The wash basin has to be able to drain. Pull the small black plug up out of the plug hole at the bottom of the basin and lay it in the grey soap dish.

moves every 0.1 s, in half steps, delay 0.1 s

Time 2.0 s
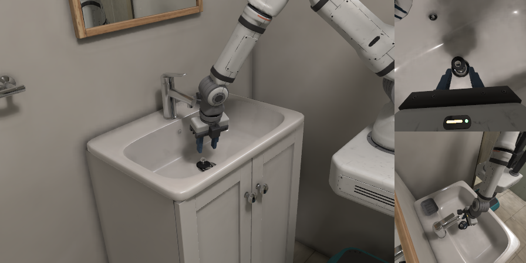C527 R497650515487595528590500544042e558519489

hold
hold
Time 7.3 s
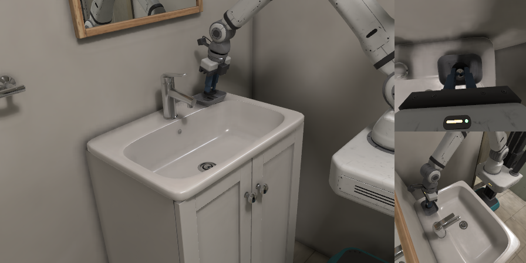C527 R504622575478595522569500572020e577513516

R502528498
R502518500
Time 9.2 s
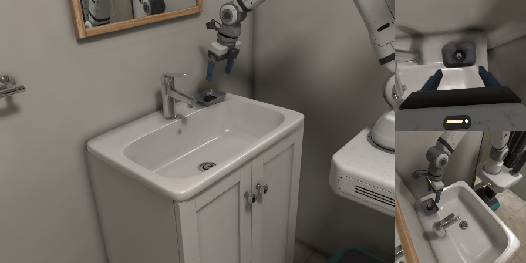C527 R515599564477595522569500572103e592499504

R524466476
R511486489
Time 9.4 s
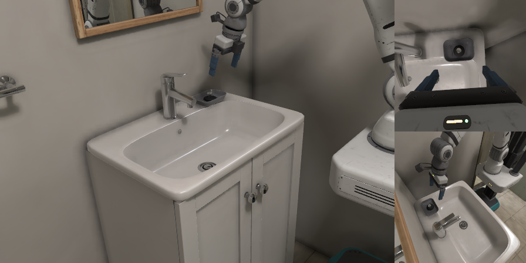C527 R517596562477595522569500572110e595497501

hold
hold
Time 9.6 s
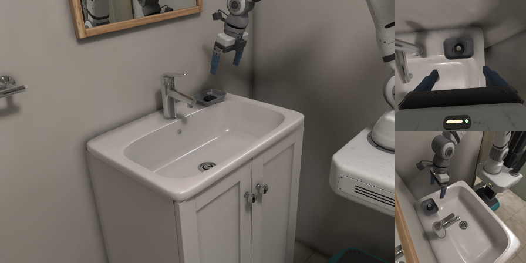C527 R517596562478595522569500572110e596496501

hold
hold
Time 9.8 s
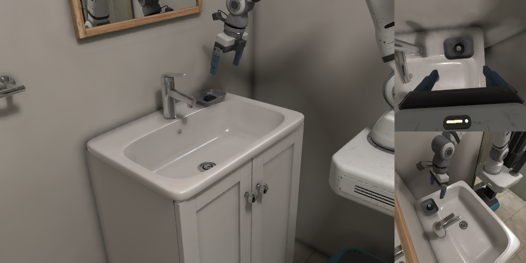C527 R517596562478595522569500572110e596496501

hold
hold
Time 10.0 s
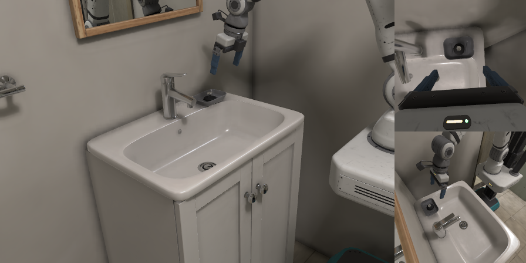C527 R517596562478595522569500572110e596496501

hold
hold
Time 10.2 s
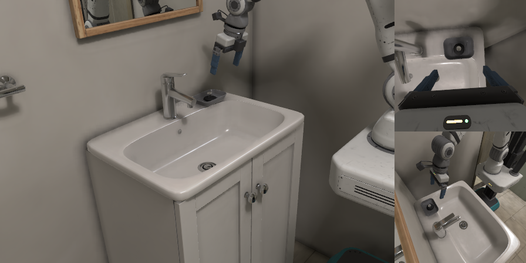C527 R517596562478595522569500572110e596496501

hold
hold
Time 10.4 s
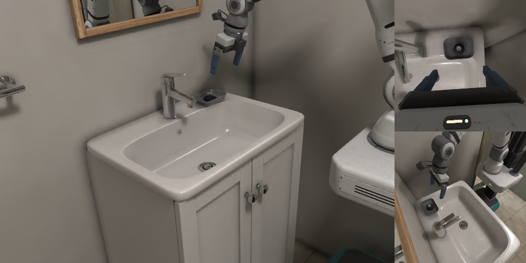C527 R517596562478595522569500572110e596496501

done
